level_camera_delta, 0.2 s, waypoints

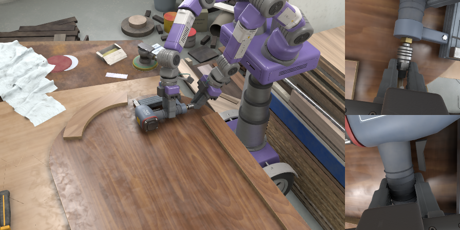R 4 1186 1254, 2 93 -36, -42 34 84, 38. L 115 1183 1306, -50 86 -5, -41 -18 90, 18. Camera 1234, 1 69 72, 100 -1 0

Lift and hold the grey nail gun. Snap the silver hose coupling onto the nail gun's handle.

R503499501500498500462 L500505499500500500482
